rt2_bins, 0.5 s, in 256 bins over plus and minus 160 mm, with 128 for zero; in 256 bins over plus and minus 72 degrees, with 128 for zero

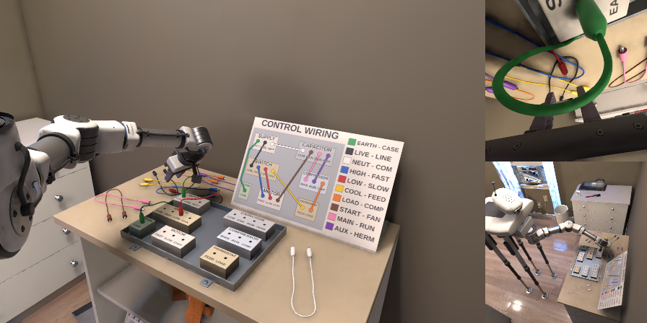R 886 314 65, 12 66 -75, -98 18 0, 35. Base. Camera 126 -439 560, 78 49 -39, 53 -85 1

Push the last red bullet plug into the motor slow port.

0 126 128 93 125 128 135 173 128 128 128
